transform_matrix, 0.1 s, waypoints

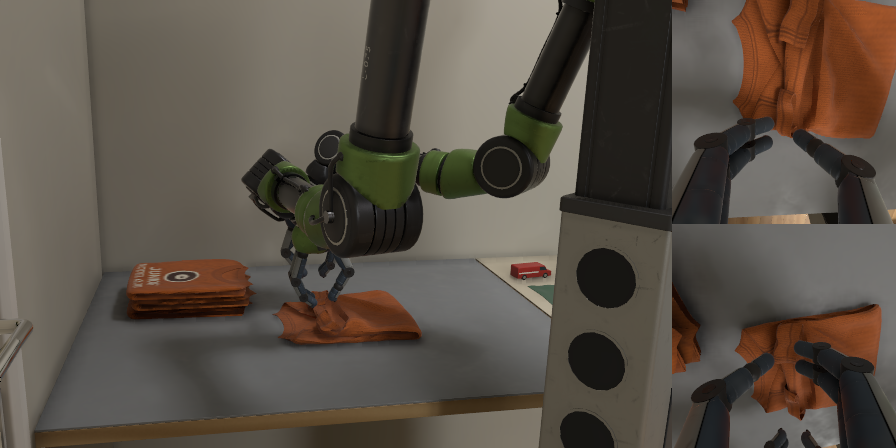R 558 -80 888, -9 -5 -99, -59 -80 9, 21, tips 0 -19 144, 12 19 146, -12 19 146. L 437 5 887, 2 -13 -99, -55 -83 10, 20, tips 0 18 144, 12 -19 146, -12 -19 146. Base. Camera -412 794 1307, 70 -67 -24, -69 -72 2
right matrix: 0.802 -0.591 -0.091 0.558 -0.596 -0.801 -0.050 -0.080 -0.043 0.094 -0.995 0.888; gripper: 0.021; thumb: 0.000 -0.019 0.144; index: 0.012 0.019 0.146; middle: -0.012 0.019 0.146
left matrix: 0.838 -0.545 0.021 0.437 -0.538 -0.833 -0.129 0.005 0.088 0.097 -0.991 0.887; gripper: 0.020; thumb: 0.000 0.018 0.144; index: 0.012 -0.019 0.146; middle: -0.012 -0.019 0.146
base: 0.000 0.000 0.000

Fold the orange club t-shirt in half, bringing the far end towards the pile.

right matrix: 0.803 -0.591 -0.082 0.556 -0.594 -0.804 -0.028 -0.084 -0.049 0.071 -0.996 0.892; gripper: 0.018; thumb: 0.000 -0.018 0.144; index: 0.012 0.018 0.146; middle: -0.012 0.018 0.146
left matrix: 0.838 -0.545 0.030 0.435 -0.539 -0.835 -0.113 0.002 0.087 0.078 -0.993 0.891; gripper: 0.019; thumb: 0.000 0.020 0.144; index: 0.012 -0.018 0.146; middle: -0.012 -0.018 0.146
